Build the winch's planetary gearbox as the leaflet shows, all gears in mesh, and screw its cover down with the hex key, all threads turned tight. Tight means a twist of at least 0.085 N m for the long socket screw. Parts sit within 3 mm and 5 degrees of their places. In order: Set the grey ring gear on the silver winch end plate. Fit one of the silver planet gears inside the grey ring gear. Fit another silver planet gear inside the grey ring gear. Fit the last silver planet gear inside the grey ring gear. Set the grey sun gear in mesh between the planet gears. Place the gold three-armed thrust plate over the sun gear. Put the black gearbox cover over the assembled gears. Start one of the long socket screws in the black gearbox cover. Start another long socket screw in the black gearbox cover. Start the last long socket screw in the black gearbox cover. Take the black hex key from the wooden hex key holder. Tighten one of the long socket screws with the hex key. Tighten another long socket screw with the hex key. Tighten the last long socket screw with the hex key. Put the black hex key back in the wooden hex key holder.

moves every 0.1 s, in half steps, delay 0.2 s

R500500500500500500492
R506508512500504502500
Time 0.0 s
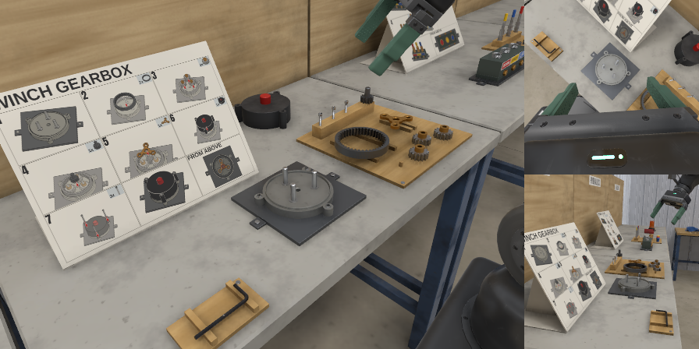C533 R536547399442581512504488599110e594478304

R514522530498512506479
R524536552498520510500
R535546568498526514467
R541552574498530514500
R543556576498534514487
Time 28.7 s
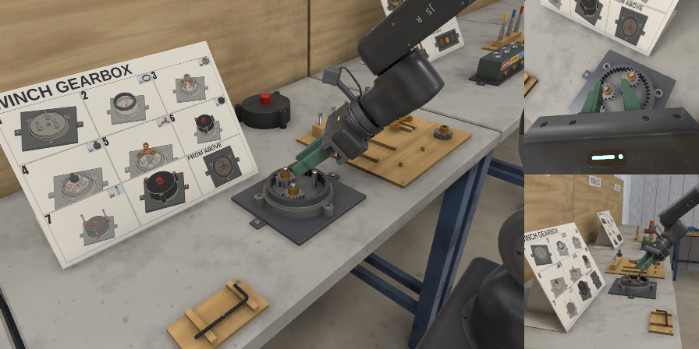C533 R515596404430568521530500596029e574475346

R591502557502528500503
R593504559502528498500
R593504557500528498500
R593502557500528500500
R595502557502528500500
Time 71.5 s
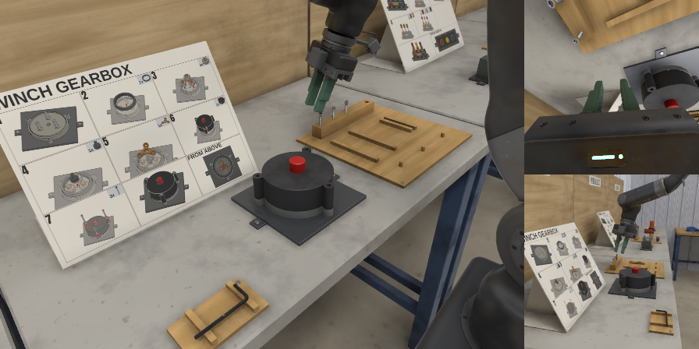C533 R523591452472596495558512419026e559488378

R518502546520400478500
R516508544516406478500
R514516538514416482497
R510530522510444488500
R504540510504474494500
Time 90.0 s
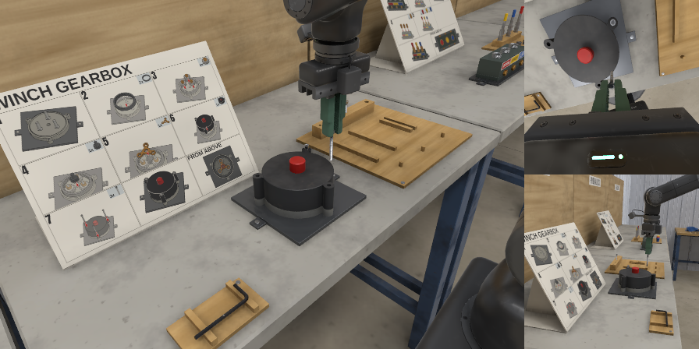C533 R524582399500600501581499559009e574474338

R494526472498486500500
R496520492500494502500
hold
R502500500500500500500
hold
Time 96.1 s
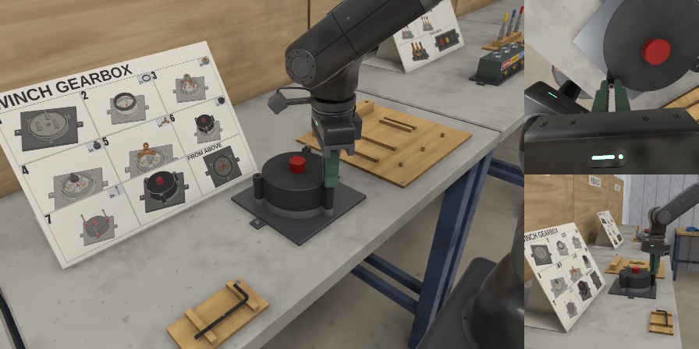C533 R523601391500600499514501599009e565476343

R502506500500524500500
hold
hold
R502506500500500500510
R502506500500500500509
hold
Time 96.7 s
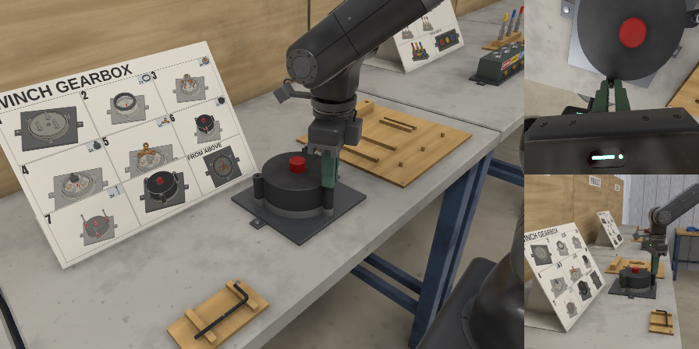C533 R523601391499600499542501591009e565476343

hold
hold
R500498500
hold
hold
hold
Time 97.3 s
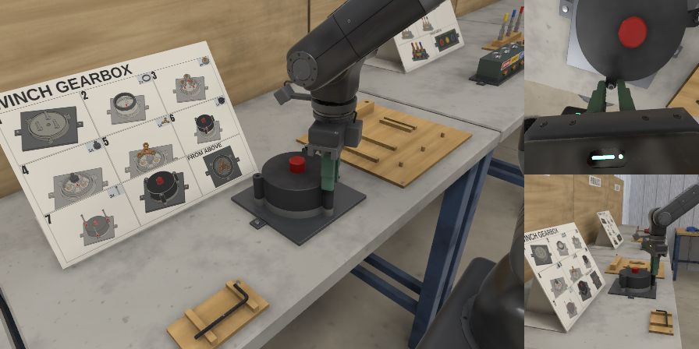C533 R523601391499600499542501591018e565476343

hold
R502476502500496500500
R502454508500486500500
R508456528500460500500
R514472550500434500500
R517488566502414500500
R519496572502404500503
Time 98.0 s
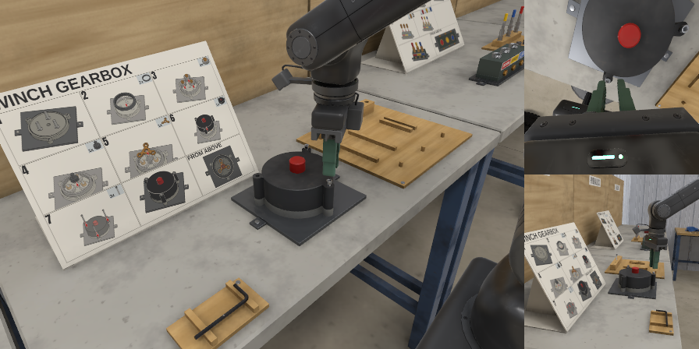C533 R524593396499600499521501598018e568475342

R521500574502398500500
R521502576502396500500
R521502576500396500500
R519502576500396500500
R519502576502396500500
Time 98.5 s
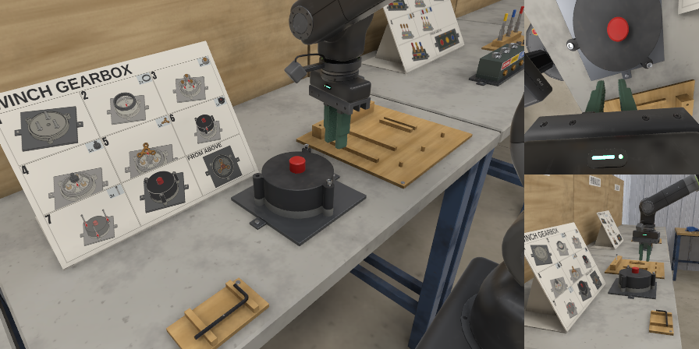C533 R530593416499600499434500575021e564478353

R521502576502394500500
R521500574502394500500
R521500574502396500500
R521500574502396500500
R521502576502396500500
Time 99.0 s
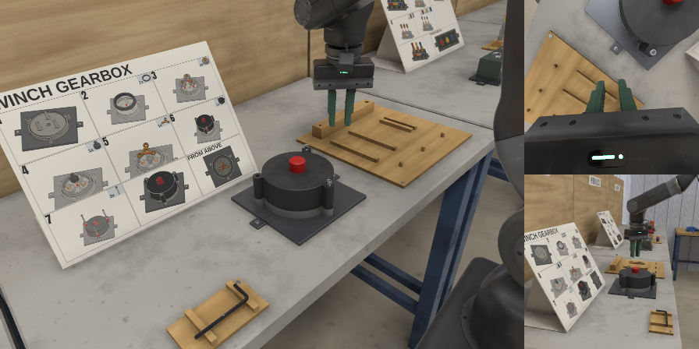C533 R535593438499600499401499485021e560483367

R521502574502396500500
R519500574502396500500
R519500574502396500500
R521500574502396500503
R521500574502396500500
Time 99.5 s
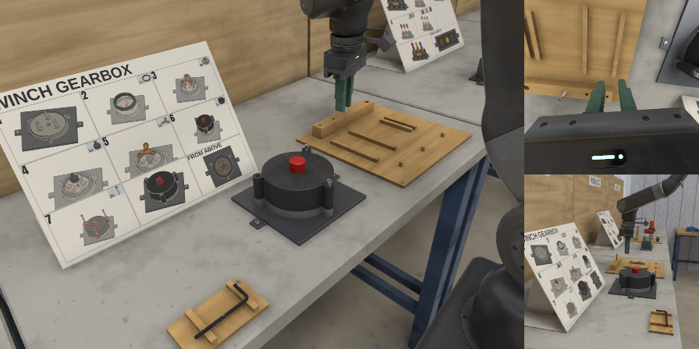C533 R541594459500600499459499409021e559490382

R521500574502396500500
R519502570500402500500
R517506560500412500500
R512520542502438500500
R506530524502464500500
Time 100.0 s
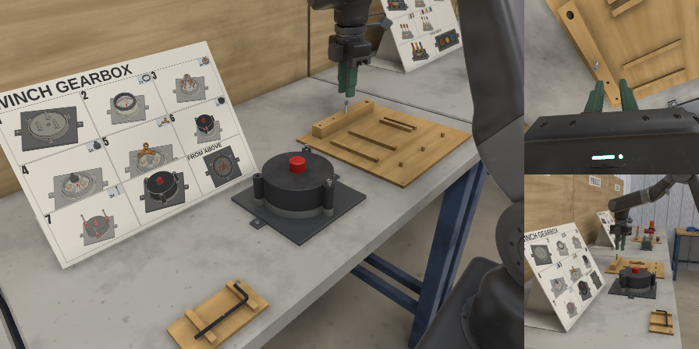C533 R547595481500600499557499418024e559500397

R502520508502482500500
hold
R502498496
hold
hold
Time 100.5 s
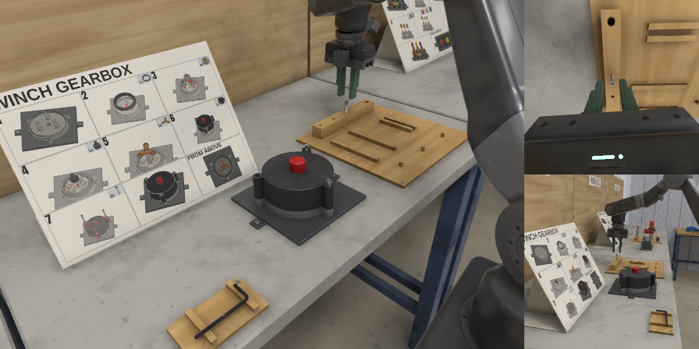C533 R548599484500600500571500430024e559503400

hold
R498496496
hold
hold
R500498496
hold
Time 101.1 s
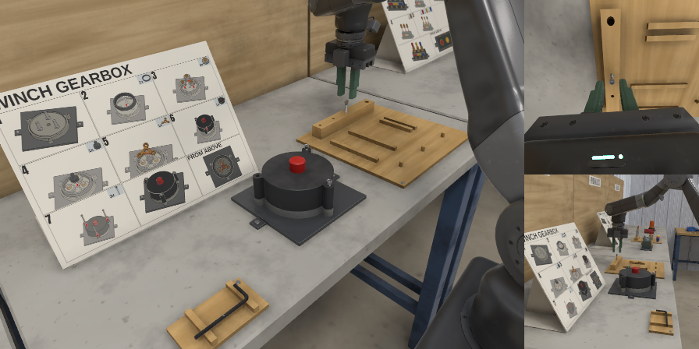C533 R548599484500600500571500429024e559503400

hold
R500508496
R500516496
R500518498
R500516498
hold
R500500496
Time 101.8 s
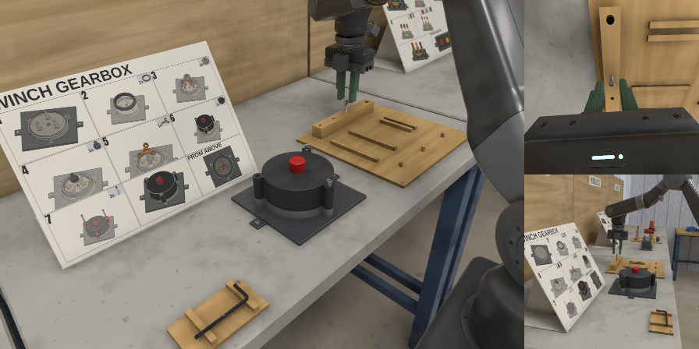C533 R547603484500600500571500429024e558504401

R500498496500500500476
hold
hold
hold
hold
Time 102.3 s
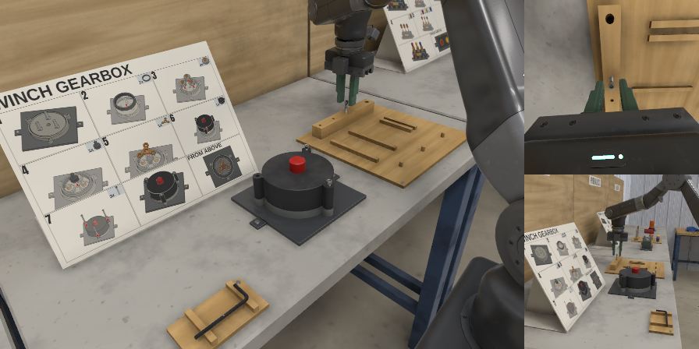C533 R547604484500600500571500429009e558504402

hold
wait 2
R500472498
R500444496
R496424490500496500500
R488418480500490500500
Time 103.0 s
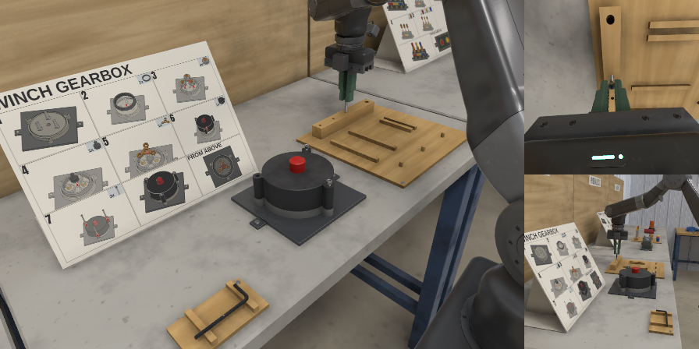C533 R547598484500600500571500429009e559502400

R474434458500478500500
R459458436500466500500
R449478422500458500500
R445490416500454500500
R443496413500452500500
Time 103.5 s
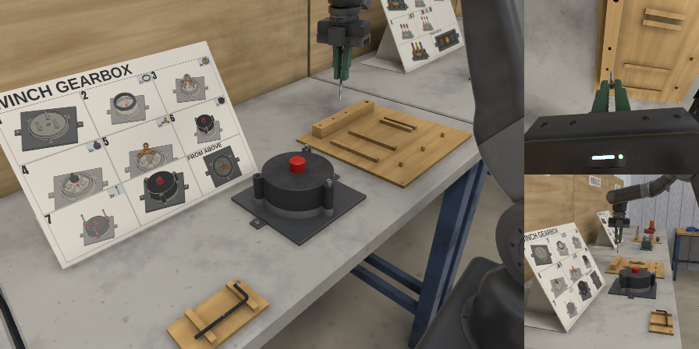C533 R537583469500600500588500453009e558492386

R443498413500452500500
R445498412498452500500
R445496414498452500500
R443496415500452500500
R443496415500454500500
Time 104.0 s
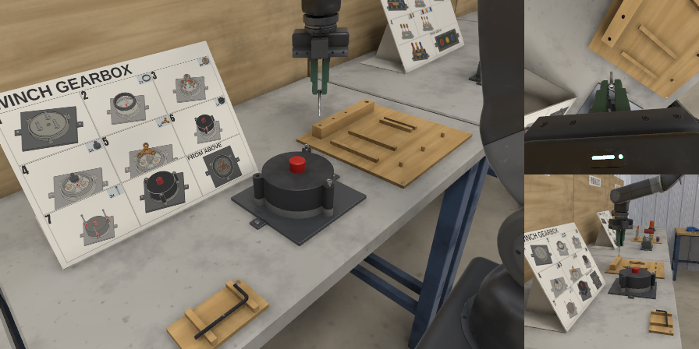C533 R523583448501600500600499493009e555485371

R445498412498454500500
R445498414498452502500
R445496414500452502500
R445496414500452500500
R445498414498452500500
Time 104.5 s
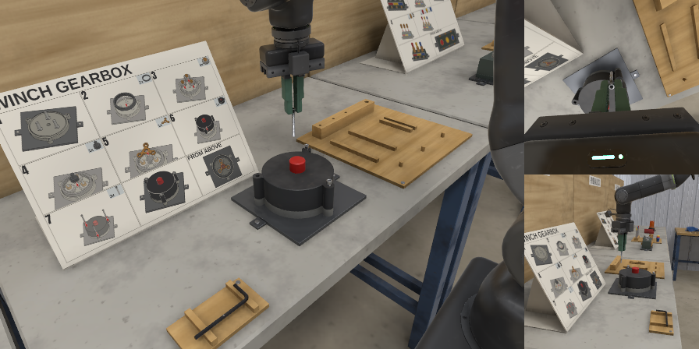C533 R507583425501600501592499538009e554481357

R445498416498454500500
R451498426500460502500
R461502438500466502500
R478516460498478500500
R490526480498490500500
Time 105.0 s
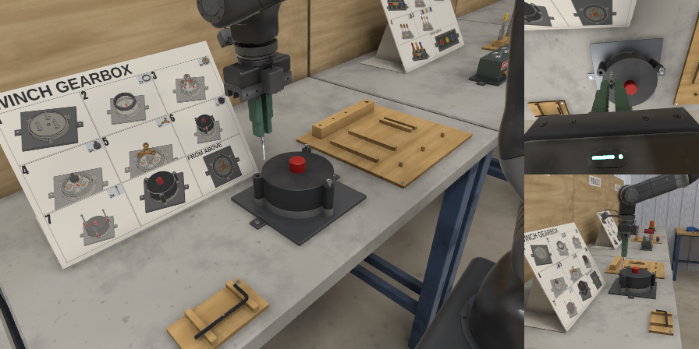C533 R493583404501600501569499572009e552480349

R496520494
hold
hold
hold
hold
hold
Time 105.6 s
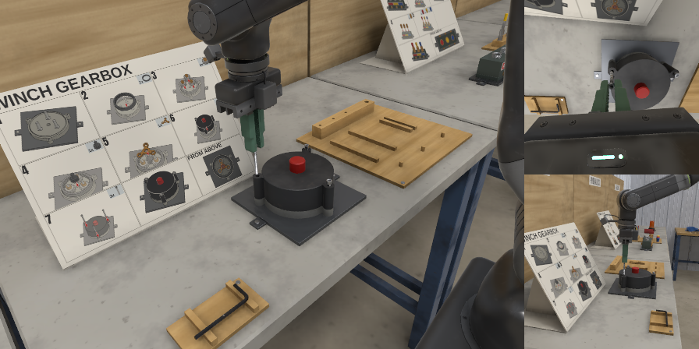C533 R491587402501600500566500575009e550480349

R504500500
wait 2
R502498500
hold
R502500500
R502502500
R502506500
R502508498
R502508498
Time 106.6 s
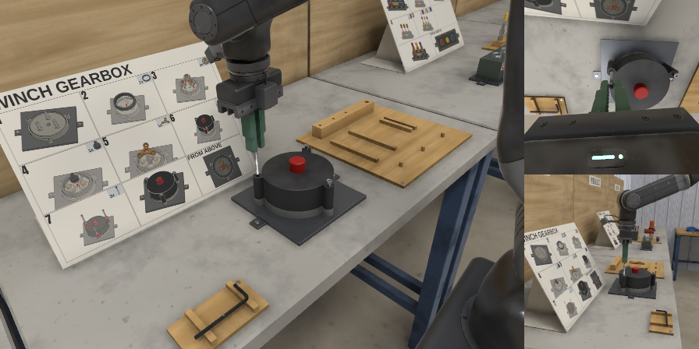C533 R491587402501600500566500575009e550481349

hold
hold
hold
R502516500
R502534500
R502540500
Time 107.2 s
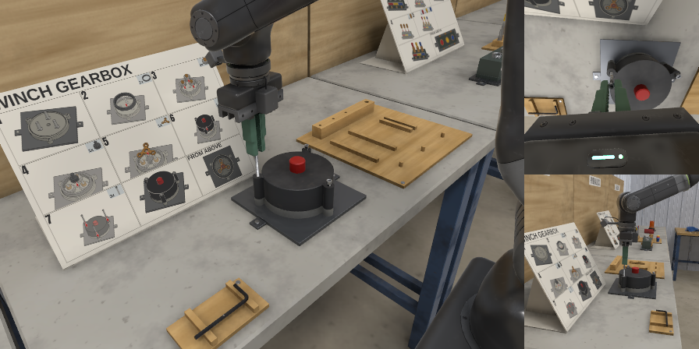C533 R491589402500600500566500575009e549481350

R502538500
R502528500
R502518498
R502514498
R502512498
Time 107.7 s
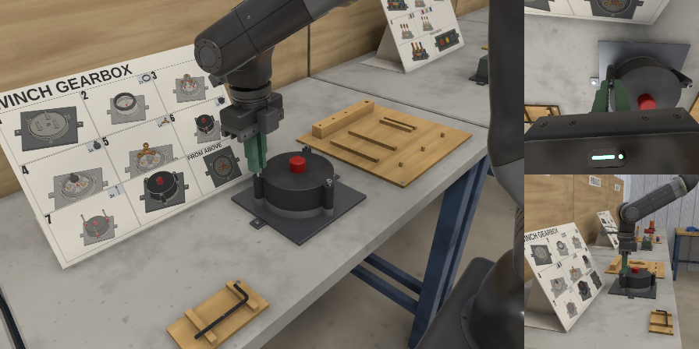C533 R491599402501600500566500575009e544483353

R502506500
hold
hold
R502504500500546500500
R502504500500592500500
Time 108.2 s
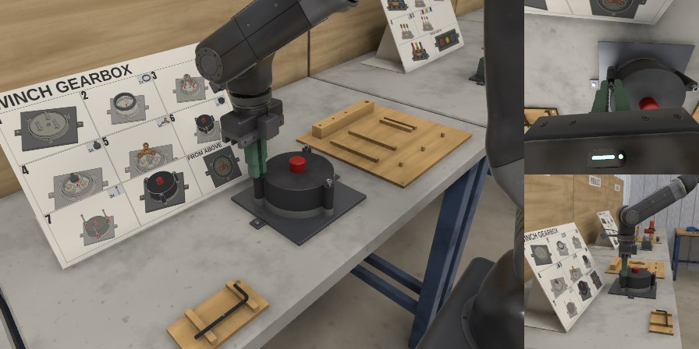C533 R491601402500600500566500575009e543483353

R502504500500608500500
R502504500500612500500
R502504500500612500500
R502504500500612500500
R502504500500612500500
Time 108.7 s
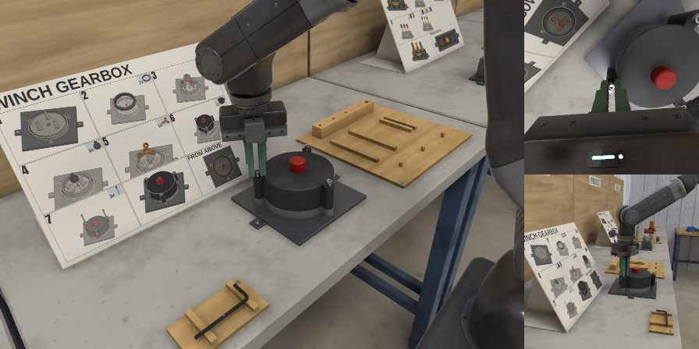C533 R491601402500600500599500488009e543484353

R502504500500610500500
R502504500500610500500
R502504500500612500500
R502504500500612500500
R502504500500612500500
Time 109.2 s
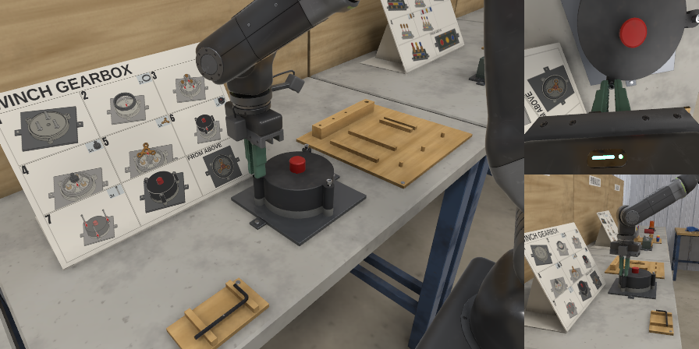C533 R491601402500600500538500408009e543483353

R502504500500612500500
R502504500500610500500
R502504500500610500500
R502504500500612502500
R502504500500612502500
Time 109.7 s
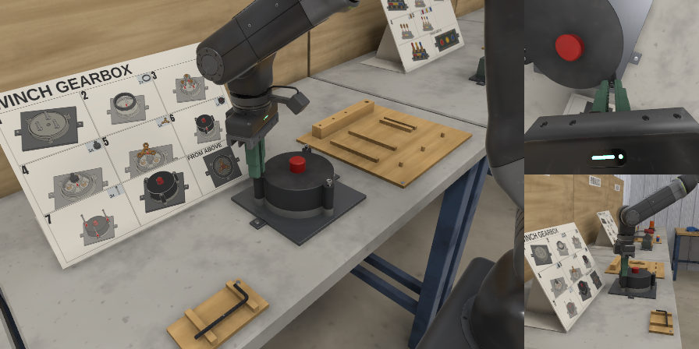C533 R491601402499600500439500421009e543483353

R502504500500612500500
R502504500498610500500
R502504500500610500500
R502504500500612500500
R502502500500612500500
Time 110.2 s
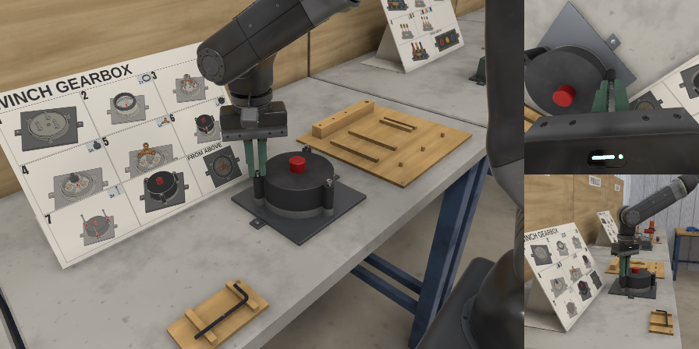C533 R491601402500600501401500514009e544483353

R502502500500612500500
R502504500500612500500
R502504500500610500500
R502504500500610500500
R502504500500612500500
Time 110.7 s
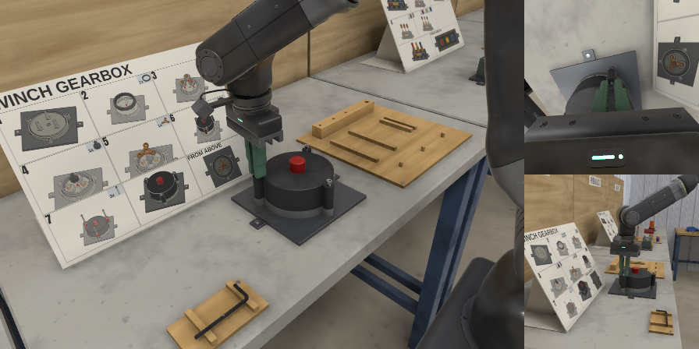C533 R491601402501600501463500593009e543484353

R502502500500604500500
R502502500500564500500
R502502500500524500500
hold
hold
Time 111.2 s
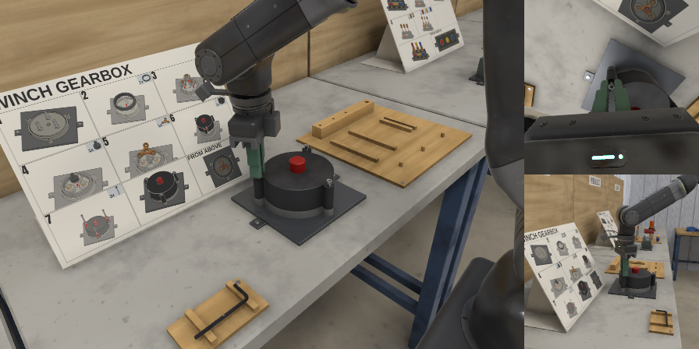C533 R491601402501600500533500594009e543484353

R502502500500500500510
R502502500500500500509
hold
hold
hold
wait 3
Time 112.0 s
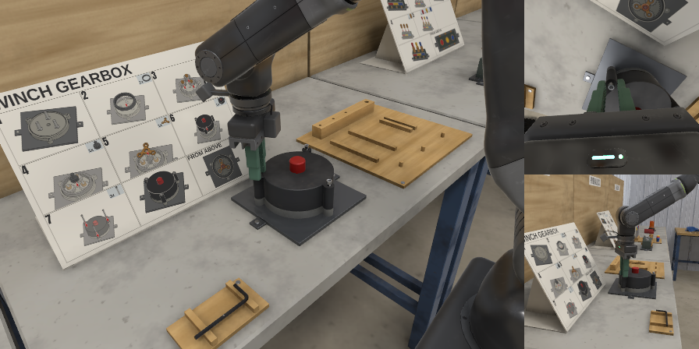C533 R491601402501600500533500594018e543484353

R502476498
R502454494498496502500
R500454474490486508500
R496470450480474514500
R489486422472458524500
R489498398466446532503
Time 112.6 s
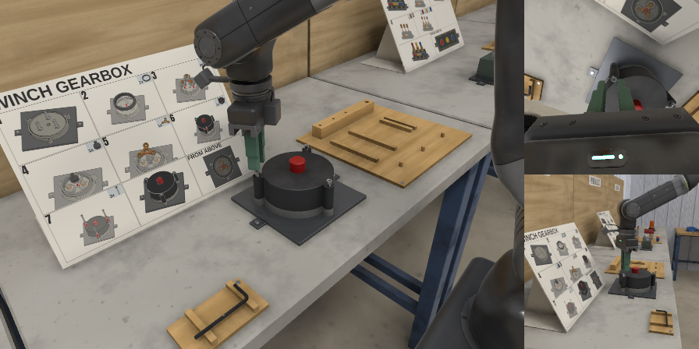C533 R490593397495600492523508597018e549481350

R487500386466444542500
R485498384468446550500
R485498382477452556500
R485498384483458560500
R485496386491464564500
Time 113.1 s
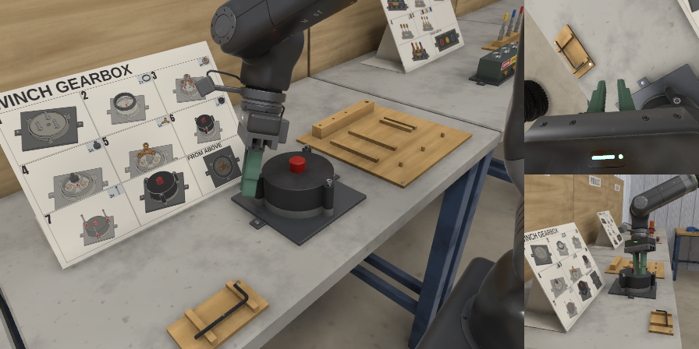C533 R486593370472588461471531590018e556478346

R485498392495472564500
R489502404501480556500
R491510424504488544504
R496534454502494528500
R498558480500496514500
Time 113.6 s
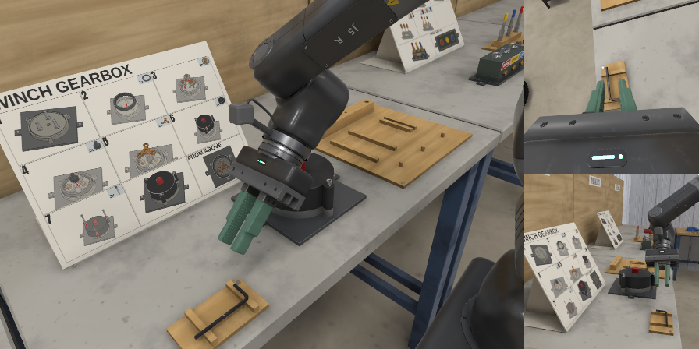C533 R482593341443562447436506576022e558477343

R500564494
R502556498
R502532500
R502510500
hold
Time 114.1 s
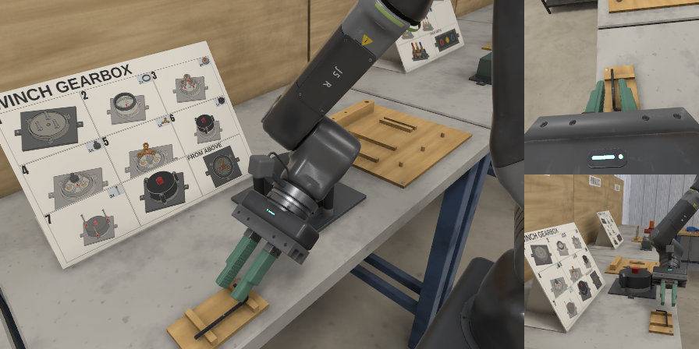C533 R481607337439557446434500575022e542484353

hold
R486512486
R474524476
R480532482
R494532492
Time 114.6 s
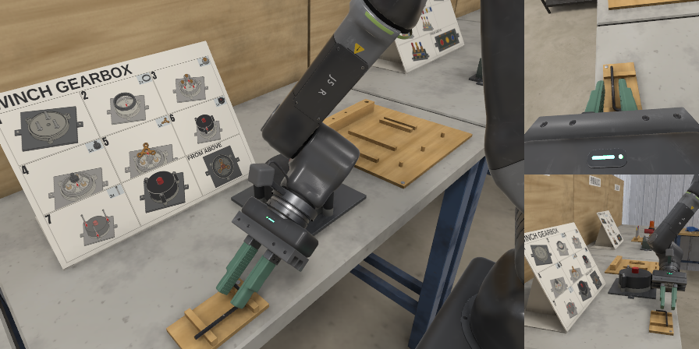C533 R478610335439557446434500575022e538486353

R500520498
R502506500
hold
R502498500500500500478
hold
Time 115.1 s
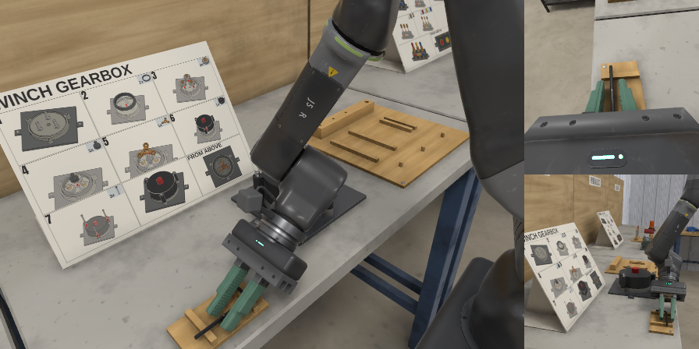C533 R477615334439557446434500575022e533489355

hold
hold
hold
hold
R502472500
R502444502502500502500
